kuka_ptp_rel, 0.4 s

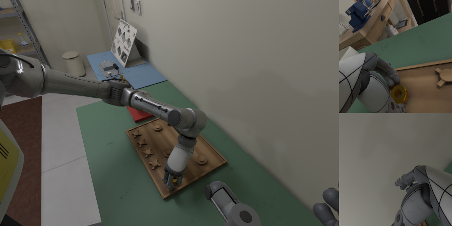R joints 17 98 -18 123 -25 12 -137, 535 -234 507, 14 99 -3, 94 -14 -31, 104, tips 9 -10 133, 25 112 135, 7 113 135, -11 113 131. L joints 44 34 -49 98 91 -89 -73, 521 83 33, 0 0 -100, 69 73 0, 47, tips 13 -19 134, 26 -82 136, 7 -82 135, -11 -43 71. Torso joints 763. Base. Camera 428 -276 654, 17 75 -64, 97 -25 -3

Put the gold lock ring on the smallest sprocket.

L: PTP_REL {A1 -0.06, A2 -0.07, A3 -0.08, A4 -0.20, A5 -0.10, A6 0.08, A7 -0.19}
L: GRIP(40.3)
L: SET_thumb({thumb_x 1.1, thumb_y -3.4, thumb_z 0.0})
L: SET_index({index_x 0.0, index_y 5.0, index_z 0.0})
L: SET_middle({middle_x 0.0, middle_y 4.0, middle_z 0.0})
